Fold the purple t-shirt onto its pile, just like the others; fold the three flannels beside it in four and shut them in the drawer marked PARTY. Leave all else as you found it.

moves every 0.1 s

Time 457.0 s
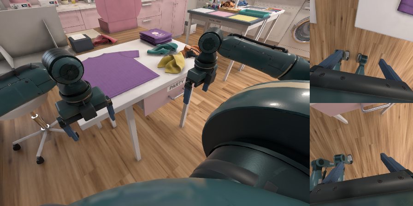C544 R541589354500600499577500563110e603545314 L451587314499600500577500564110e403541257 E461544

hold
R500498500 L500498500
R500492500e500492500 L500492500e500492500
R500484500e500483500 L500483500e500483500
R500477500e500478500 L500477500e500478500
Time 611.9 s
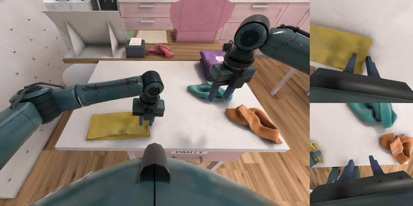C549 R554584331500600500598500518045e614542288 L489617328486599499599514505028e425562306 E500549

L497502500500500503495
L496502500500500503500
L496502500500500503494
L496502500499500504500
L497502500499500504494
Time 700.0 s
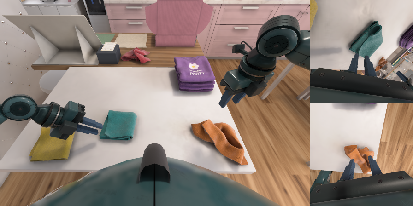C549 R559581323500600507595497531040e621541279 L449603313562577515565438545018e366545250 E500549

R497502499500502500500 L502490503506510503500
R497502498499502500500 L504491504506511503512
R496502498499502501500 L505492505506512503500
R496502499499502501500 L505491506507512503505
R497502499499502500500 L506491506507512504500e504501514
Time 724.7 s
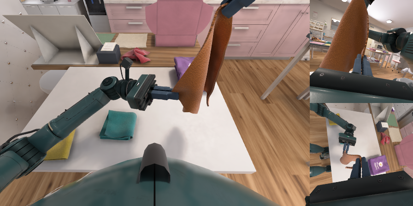C549 R531516324450579536500458591005e611525291 L515561315593481467467500406004e411588283 E500549

hold
hold
hold
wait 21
R503500500 L498498500501499503500
R506500501499499501500 L496496501502498507500
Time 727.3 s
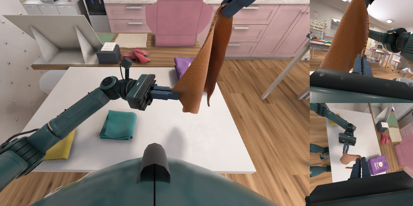C549 R531516324450579536500458591005e611525291 L515561315593483468467500405004e410587283 E500549

R508501501498499501500 L494495502503497509500
R509502501498500501500 L493495503503497510500
R509502501498500501500 L493494502503497511500
R510502500 L493493502504496512500
R511503500498500500500 L493493503505495513500
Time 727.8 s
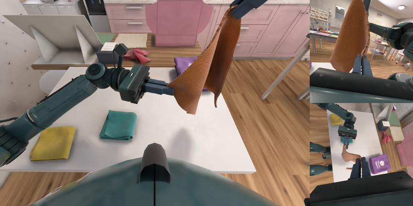C549 R535517324448579533500461592005e614527288 L512558316596500473473499404004e401577286 E500549

R511504500497500500500 L493493503504495513500
R512506500497499501500 L493492503504495514500e485467509
R512508500497499501500 L493492503505495515500e487464510
R512510499497500501500 L493492502505496516500
R511511499497500501500 L492493502505496517500
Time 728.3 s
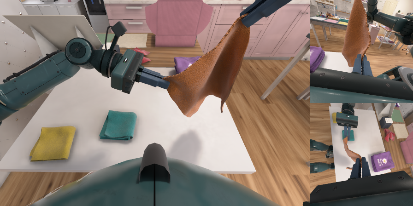C549 R542520324447580529500465594005e618530284 L508554317594528483482502402004e394560291 E500549

R511513499497499501500 L493493502505495517500
R510515498497499501500 L494495501505494516500
R510517497497500501500 L495496501506494516500
R509518497497500501500e511507483 L495496501506495516500
R509519497497500501500 L496496501505495516500
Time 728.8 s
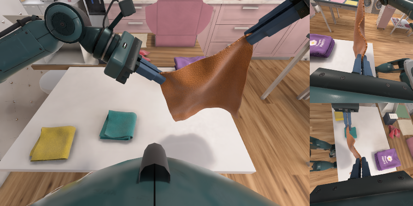C549 R548529323445580524500471596005e623535276 L504550318581559498491508401004e393543296 E500549

R508520496497500500500 L496497501504495516500
R506521495497499501500 L498498500504495515500
R506520496 L498499500505495514500
R505519496498500501500 L499500500505496513500e512475507
R504518496497500500500 L499500500504496512500
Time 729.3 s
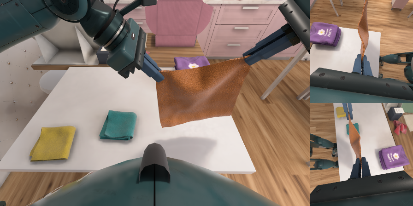C549 R552540321443580520500476597005e628539267 L503549319561578511497515401004e399529300 E500549

R504518497 L500500500503496511500
R503517497498500501500 L500500500503496511500
R502516496 L500499500503497510500
R502513497499500501500 L499499500503498508500
R501507499499499500500 L499500500
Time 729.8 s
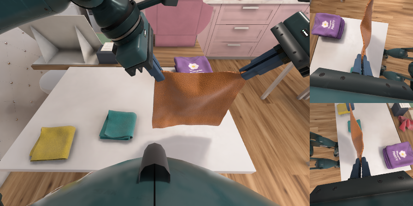C549 R553549319443580517500479598005e630540261 L503549319544588519500521402004e406520303 E500549

L500500500501499501500
R500500500
L500500500500500500500
L500500500
hold
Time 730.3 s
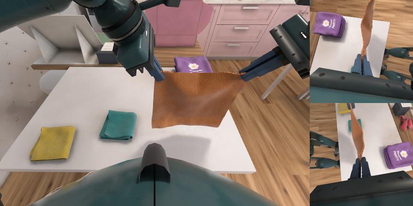C549 R553549319443580516499479598005e630540261 L503549319543588520501521402004e406520303 E500549

hold
R501508495499501499500 L499509495498500501500
R501517492497501498500 L499518491496500501500
R502522492496500497500 L499523492496500502500
R502522496495500497500 L498524496495500502500
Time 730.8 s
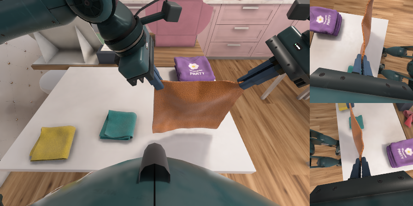C549 R554556316445582514499483599005e631540258 L502556316542589516501517401004e406523304 E500549

R501522505494501498500 L499522504494500502500
R500521514493501499500 L499521513493499501500
R500520524492500499500 L500521523492500500500
R500520531492500499500e487512529 L500521530492500500500
R500521532493500500500 L500521532494500500500
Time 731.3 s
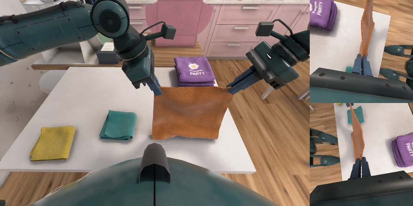C549 R554567325447585503500497600005e627546268 L502567325540591503501503400004e408531306 E500549

R500521530495500500500 L500522530495500500500
R500522528495500500500 L500523528495500500500
R499523527496500500500 L500523527496499500500e510511504
R500523525497500500500 L500523525e508507503
R500522523 L500522523499500500500
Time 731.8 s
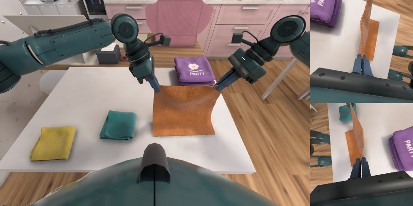C549 R554579339447585495499505600005e618552280 L502579339540591496501495400004e413538308 E500549

R500521520 L500521520
R500520518 L500520517
R500518515 L500518515
R500515512 L500514512
R500508507 L500508507
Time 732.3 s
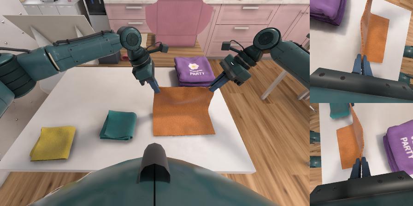C549 R554590349447585494499506600005e613556285 L502590349540591495501494400004e418542309 E500549

hold
hold
hold
hold
hold
R500500495504500500500 L500500494505500500500
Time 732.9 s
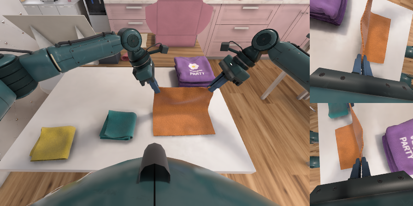C549 R554591350447585495499505600005e613556285 L502591349540592496501496400004e418543309 E500549

R501501490509500500500 L500501487509500500500
R502502485512501500500 L500502482511500500500
R501503483513501500500 L500503480513500500500
R501505479513500500500 L500505477513500499500
R501507477512499500500 L500508475512500499500
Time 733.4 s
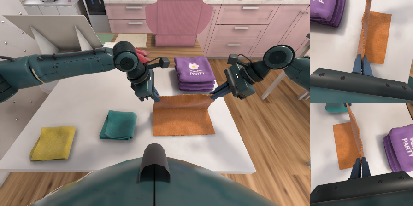C549 R554593340447584515500482598005e623556271 L502593339541590517501518402004e409543306 E500549

R501511475512500500500 L500512474512500500500
R500515474512500501500 L500515474512500501500
R500517475512500501500 L500517475512500500500
R500519478512500500500 L500519477512500500500e497513496
R500521480512500500500 L500521480511500500500e500514497
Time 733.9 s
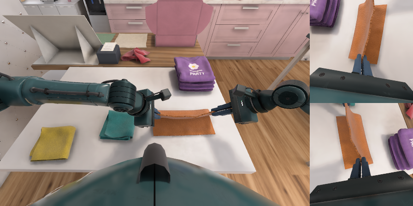C549 R555602327447578534500460592005e631549253 L502602325540584537501540409004e405548303 E500549

R500522482511499500500 L500521484511500500500e501519496
R500521486509499500500 L500520488509500500500
R500520490507500500500 L500519491507500500500
R500518492505500500500 L500518493506500500500
R500516494504500500500 L500515495505500500500
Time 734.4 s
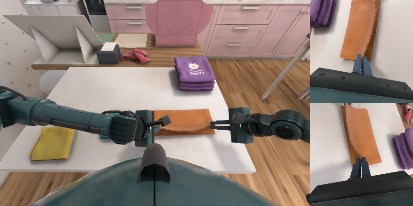C549 R555612321447572544499447585005e633546246 L502612320540577549501553415004e406558300 E500549

R500509497 L500509498
hold
hold
R500500500501500500500
hold
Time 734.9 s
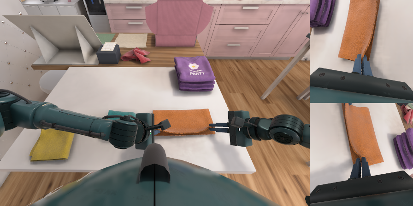C549 R555614320447571546499445584005e633546245 L502614319540577550501554416004e406560300 E500549

hold
R500501497 L500500497
R500501495500500500508 L500501495500500500509
R500500498 L500500497
R500498503500500500516 L500498502500500500512
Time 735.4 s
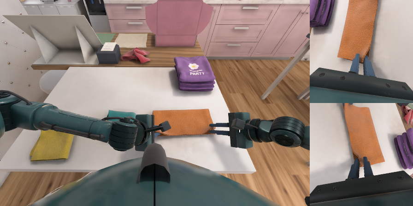C549 R555614319447571546499445584017e633545245 L502614318540577550501554416017e406560300 E500549

R500497505 L500497505
R500497504 L500498504
L500498503
hold
hold
R500500500
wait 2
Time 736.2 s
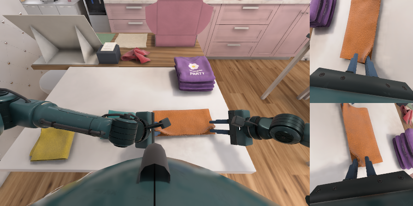C549 R555613321447571546499445584022e633546245 L502613320540577550501554416021e406559300 E500549

R505497498497501499500 L497497496498500500500
R509493495493502498500 L493493493495500500503
R509491493491502497500 L491490492494500500500
R509491493491502496503 L491490493493500500500
R506491496491504496500 L491490496492498501500
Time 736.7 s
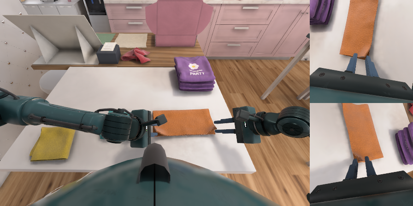C549 R558610318450577540500454589022e634542244 L499609317540580545501548412024e402555299 E500549

R503490499492506496500 L491488498492495501500
R499490501492508496500 L491487500493492501500
R498489503492510496500 L490487502493490501500
R498489504492511496500 L490486503492489501503e497487502
R497489504491511496503 L490485503491489501500e497486502
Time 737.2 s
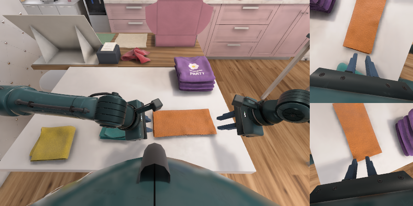C549 R559604319463587533512470595025e632546249 L493602317533587537514534407024e400549300 E500549

R495489505491512495500e492515524 L490485504491488501500e498487502
R495489506491512495500 L490485504491488501500
R494490507490513495500 L489485505490488501500
R493491506490514495503 L488486504490487501503
R492493506492514495500 L486487505492486502500
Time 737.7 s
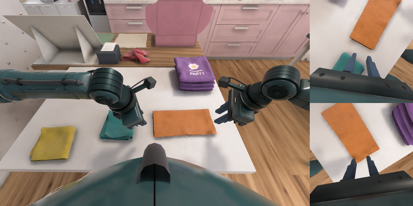C549 R555598322478595523533485593031e626554264 L487594319524593527536517408030e399543300 E500549

R491496505494515495500 L485489504493486502500
R489497504495517496500 L484489504494486501500
R487497504496518497504 L483489505495486501504
R484497504496518497500 L483490504495486501500
R481498504496518497500 L482491504496486502500
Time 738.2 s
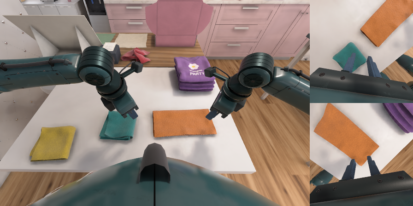C549 R550596324490598518557490582035e616560278 L479588321516596522557509418034e396540298 E500549

R479498504496518497500 L481491505496486502500
R478498504497517496503e474501529 L481492505495486501504
R476498503497517496500e474494529 L481493504495486501500
R476498504496517497500e474491527 L481494504496487501500
R476499504496516498500e475490524 L482495504496487501500
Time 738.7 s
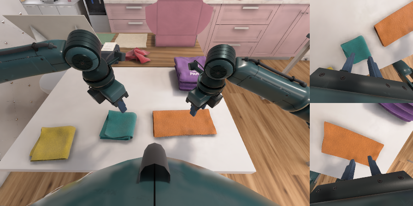C549 R538595326503599513580490559038e602560294 L469584323509598517576504435038e391537295 E500549

R475500503497516498503e473488523 L482496504496487502500
R474502503498515498500e474490520 L483497503497488501500
R473505503499515498500e474491518 L483498503497487501504
R472509503499514499500e475490516 L484498503497487501500
R470513503499514499500e473487516 L485498503498488500500
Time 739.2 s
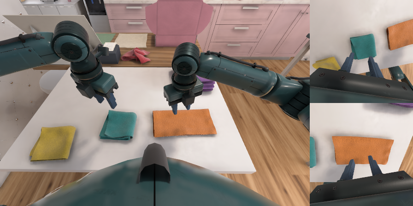C549 R523596328510599506593488534041e588554305 L459582325504599512590502456042e388536291 E500549

R470515503499513499500e473487514 L485499503499489500500
R470516502499512499503e472494511 L485499502499489501500
R471517502499511499500e471502508 L486499502498490501500
R473517502500510499500 L487499502498491500503
R475515502500509500500 L489499502499491500500
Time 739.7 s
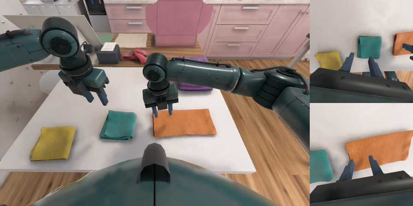C549 R506606330514599502598485510044e571553310 L451581326501600509597501477046e384535287 E500549

R478513501500508500500 L490500501499493501500
R488507501 L494500501499496501500
R496502501500501500500
R500500500
hold
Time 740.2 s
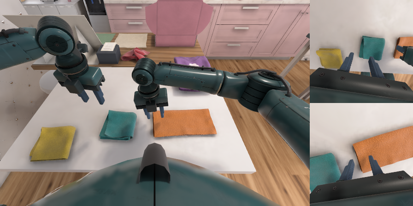C549 R500609330515599500599485503044e565555311 L448581327500600508599502484045e383535286 E500549

hold
hold
R500507498500499500500
R500514496500498500500
R501515497
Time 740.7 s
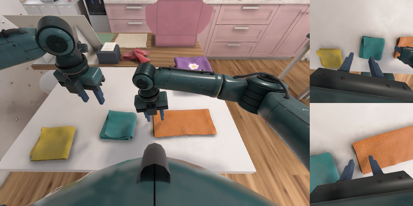C549 R500613329515599501599485504044e565556310 L448581327499600508599502483045e383535286 E500549

R500512499
R500511499
R500510500
R500507501
R500505500500500500495
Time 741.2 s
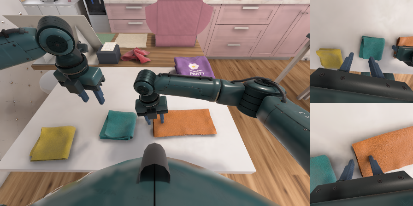C549 R500618329515599501599485504044e565559309 L448581327499600508599502483045e383535286 E500549

R501503500500500499500
R502501500500500498490
R503501500500500498500
R503501500500500498495
R504501500500500497500
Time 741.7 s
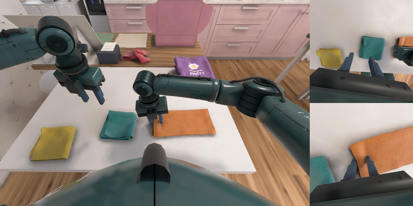C549 R501618329518598501598482504029e564559309 L448581327499600508599502483045e383535287 E500549

R503501500500500497495
R504501500500500496500
R504501500500500496495
R504501501500500495500
R503501501501500494494
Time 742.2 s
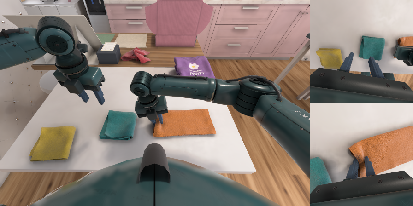C549 R503618329524597501597476505020e562558310 L448581327499600508599502483045e383535287 E500549

R504501501501500493500
R503501500500500493492e489495502
R503501500500500491492e487490503
R503501500500500491494e485487504
R503501500500500494494
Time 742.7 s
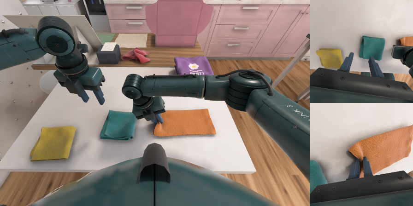C549 R504618329539592502592461504011e556554311 L448581327500600508599502483045e383535287 E500549

R503502500500500498494
R502502500 L501500500
hold
hold
R503495500500500503500e508492502
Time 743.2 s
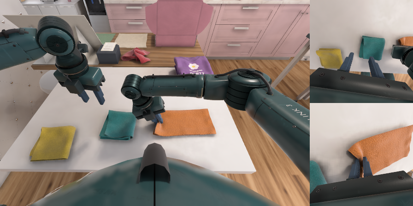C549 R504618329539592502592461504010e555554311 L448581327500600508599502483045e383535287 E500549

R505488500500500506500e515483504
R505483501500500508500e520483503
R506481500499500509500e523488501
R508480500499500510500
R510479501500500511500
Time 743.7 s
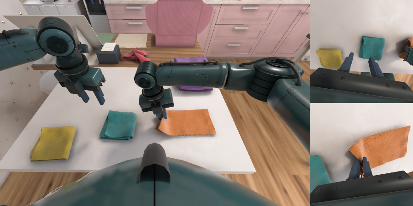C549 R508608329524597501597476505010e567547312 L448581327500600508599502483045e383535286 E500549

R513478501500500512500
R517478501499500513500
R521481501499500514500
R523485501499500515500
R525489501499500517500
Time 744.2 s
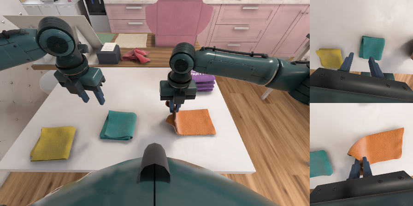C549 R519598330497600500600503505010e589545306 L448581327500600508599502483045e383535286 E500549

R528492501499500518500
R530495501499500519500
R530499501499500519500
R530504501499500519500
R529508501499500518500
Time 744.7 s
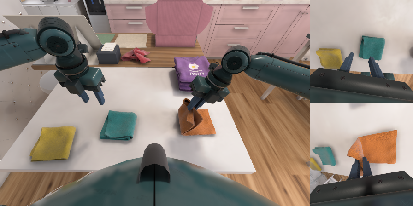C549 R535597330462593499593538504009e613549287 L448581327500600508599502483045e383535286 E500549

R527511502499500518500
R525513502499499517500
R522515502499499516500
R520516501499500516500
R517515501499500515500
